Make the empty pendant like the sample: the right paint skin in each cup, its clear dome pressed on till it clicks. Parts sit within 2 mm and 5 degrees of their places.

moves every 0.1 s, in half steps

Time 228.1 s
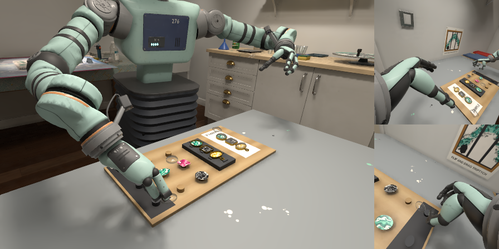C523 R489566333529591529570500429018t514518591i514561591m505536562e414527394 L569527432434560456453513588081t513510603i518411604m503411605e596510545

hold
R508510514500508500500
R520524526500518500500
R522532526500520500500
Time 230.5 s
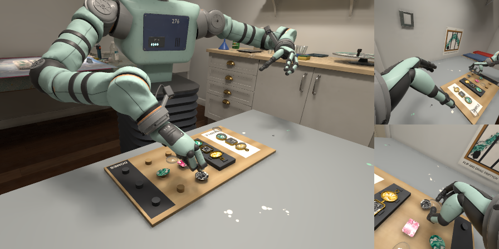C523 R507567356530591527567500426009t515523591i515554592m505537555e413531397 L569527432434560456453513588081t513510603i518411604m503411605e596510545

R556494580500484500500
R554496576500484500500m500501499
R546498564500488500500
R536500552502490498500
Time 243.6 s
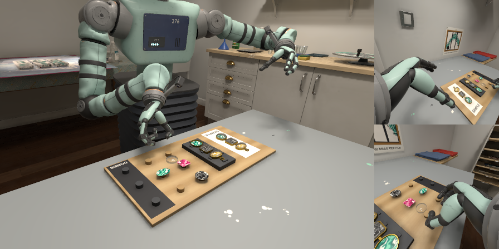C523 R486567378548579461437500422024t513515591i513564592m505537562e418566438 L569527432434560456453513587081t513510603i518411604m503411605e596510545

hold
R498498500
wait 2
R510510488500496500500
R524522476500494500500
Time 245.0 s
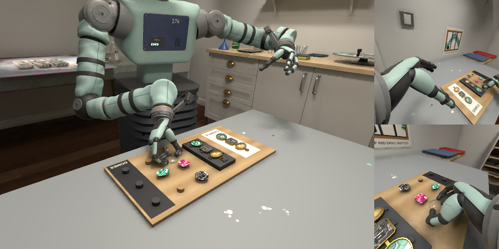C523 R494576372550579464442500419016t514519591i514559592m505537562e418563430 L569527432434560456453513587081t513510603i518411604m503411605e596510545

Rt500498500i500499500
R498498502t499500499i500498499
Rt500503498i501496497m500500497
Rt500506498i501494497
R498496500
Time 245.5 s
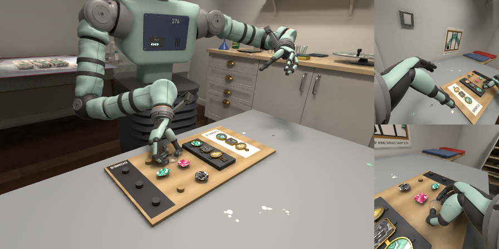C523 R494576372550579464442500419015t514519590i514557591m505537560e418563431 L569527432434560456453513587081t513510603i518411604m503411605e596510545

R498486500t500507498i501492498m500500497
R500474502t500504499i501495499
R508462510500496500500t500502499i501496499m500500497
R518456522500488500500m500500497e514498494
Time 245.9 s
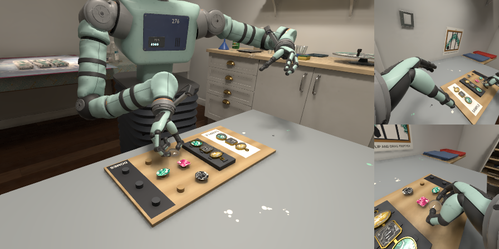C523 R495570373551579466444500417015t514520591i515557592m505537557e420563431 L569527432434560456453513588081t513510603i518411604m503411605e596510545

R538464542500478500500e512496492
R552476556500470500500e516498494
R550486554500472498500t500503499i500495498e512498494
R540496544500476498500m500501499
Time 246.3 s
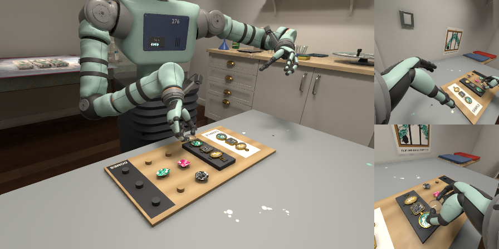C523 R506566385557579476461500408015t514520591i514557592m506537555e423563430 L569527432434560456453513587081t513510603i518411604m503411605e596510545

R526504530500484500500t500504499i501494498
R516506518500490500500m500501498
R508504510t500502499i501496499m500500499
R500502504
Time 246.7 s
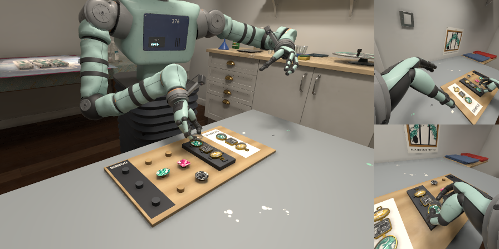C523 R510568388558579480467500405016t514520591i515557592m506538553e424562430 L569527432434560456453513588081t513510603i518411604m503411605e596510545

Rm500500501
hold
hold
R498506500500498500500i500495498
R498516500t500503498
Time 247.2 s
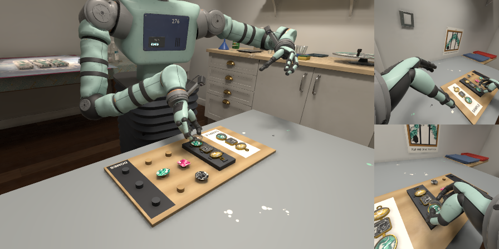C523 R510569388558579480468500405016t514520591i514557592m505538554e423562430 L569527432434560456453513587081t513510603i518411604m503411605e596510545

R496516500
R496510502t500502499i501496499
Rt500501500i500499500
R498500500t500499500i500501500
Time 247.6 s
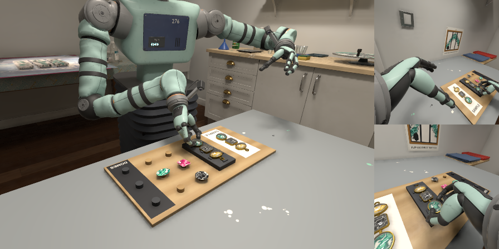C523 R510571389558579480468500405015t515520591i514557592m505538554e422562430 L569527432434560456453513587081t513510603i518411604m503411605e596510545

Rt500498500
R498498500t500497500i500503500
Rt499497500i499503500
Rt499497500i499505500
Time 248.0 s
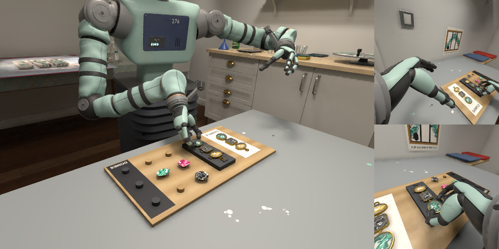C523 R510572388558579480468500405019t514517591i514560592m505538554e422562430 L569527432434560456453513587081t513510603i518411604m503411605e596510545

Rm500499504
Rm500500505
Rm500500505
Rm500500504
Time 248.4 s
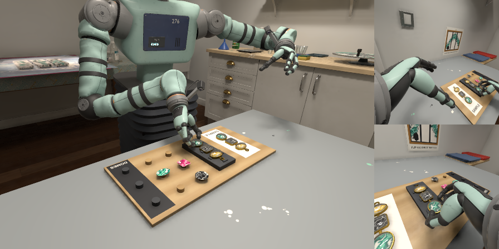C523 R510572388558579480468500405023t514515591i513564592m505537559e422562430 L569527432434560456453513587081t513510603i518411604m503411605e596510545

Rm500499503
hold
hold
R498490500m500500501
R498482500t500503500i500497500e504496494
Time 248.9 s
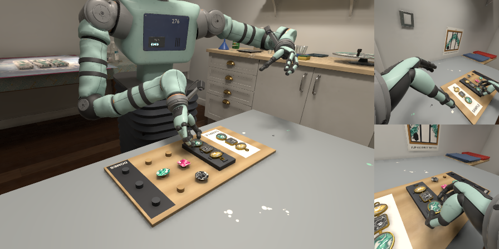C523 R510571388558579480468500405023t514515591i513564592m505536562e422562430 L569527432434560456453513587081t513510603i518411604m503411605e596510545

R498484502t501506500i501494500e502496492
R498490502e502498496
R498492500i501494500
R498490500i501494500
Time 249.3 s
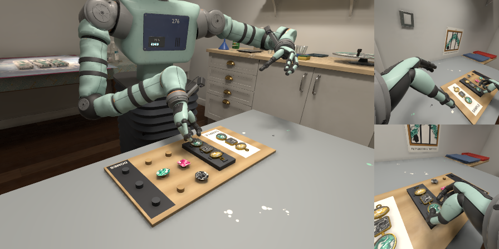C523 R510569388558579480468500405014t514520591i514558592m505537562e423562429 L569527432434560456453513587081t513510603i518411604m503411605e596510545

R498490500i501494500
R498490500t500502500i501494500
Rt500503500i500494500
R498498500t500504500i500494500
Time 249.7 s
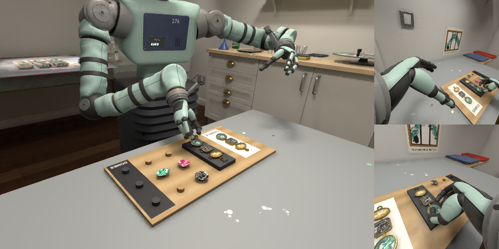C523 R510567388558579480468500405008t515523591i515550592m505537562e423562429 L569527432434560456453513587081t513510603i518411604m503411605e596510545

R498502500t500504500i500494500
R496502500t500504499i501494499
R496506500t500504499
R498512502
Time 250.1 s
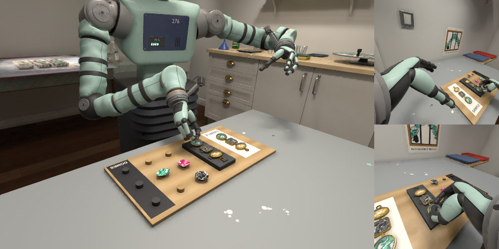C523 R510569388558579480468500405000t515527590i516544592m506537562e423562429 L569527432434560456453513587081t513510603i518411604m503411605e596510545

R498516502t500504500
R498518500t500504500i500499500
R498520500
R498522500502500500500t499503501
